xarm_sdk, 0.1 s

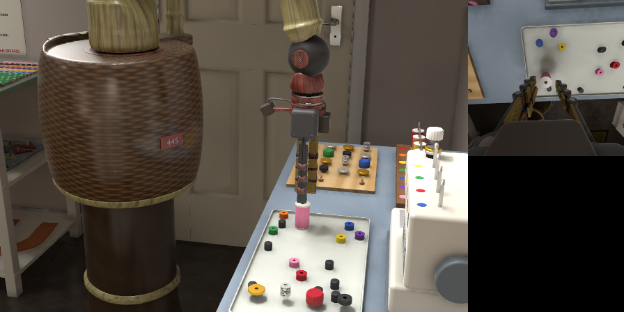R 484 131 94, 0 -1 -100, 56 -83 0, 44. Base. Camera 1300 -800 608, -70 63 -34, 67 74 -1
arm.set_servo_cartesian([483.6, 131.0, 93.7, 179.8, 0.2, 34.3])
arm.set_gripper_position(286)
base.move(0.0, 0.0, 0.0)

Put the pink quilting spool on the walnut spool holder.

arm.set_servo_cartesian([483.3, 131.0, 90.7, 179.7, 0.2, 34.3])
base.move(0.0, 0.2, 0.0)
